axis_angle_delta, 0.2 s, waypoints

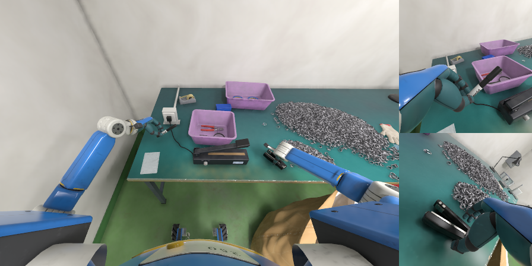R 539 -481 33, 0 0 -100, 48 -88 0, 59, tips 15 10 125, 21 84 126, 4 85 125. L 572 194 253, 0 -57 -82, -100 0 0, 6, tips 16 -37 123, 20 -58 124, 4 -58 124. Base. Head 0 49. Camera 132 -1 754, 66 0 -75, 0 -100 0

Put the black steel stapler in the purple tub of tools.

right position: 0.1 0.0 -1.2; rotation: -0.06 -0.08 -0.99 0.5; gripper: 6.0; thumb: 0.0 -0.2 0.0; index: 0.0 0.2 0.0; middle: 0.0 0.0 0.0
left position: 0.0 0.0 0.0; rotation: -0.99 0.00 -0.11 0.1; gripper: 0.0; thumb: 0.4 -3.2 -1.7; index: 0.0 2.4 -1.3; middle: 0.0 0.8 -0.3
